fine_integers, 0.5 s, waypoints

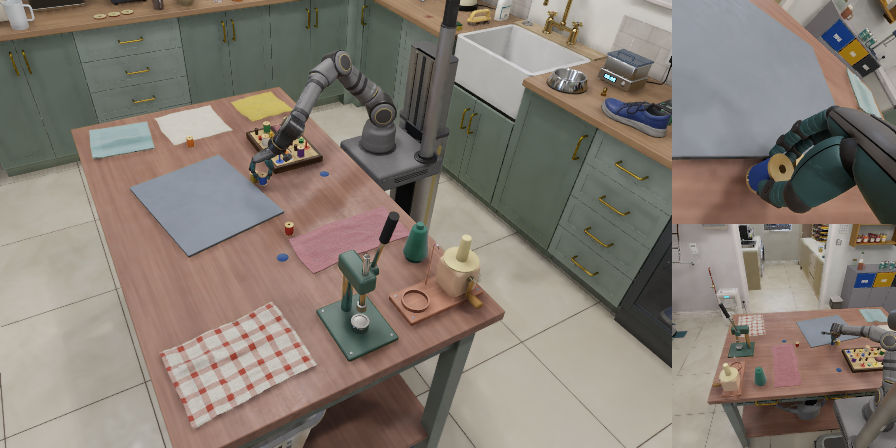R 581 73 48, 0 0 -100, 84 -54 0, 21, tips 13 22 104, 20 55 105, 6 56 104. Base. Camera 1108 1440 1084, -39 -65 -65, -87 49 4
58089,7297,4774,-27533,-15092,27,2114,1286,2187,10398,1996,5496,10494,559,5625,10437,0,0,0

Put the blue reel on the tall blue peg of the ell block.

50781,1575,9998,-27538,-15080,-46,661,1360,3049,10146,1912,4984,10352,556,5293,10297,-1,-2,0
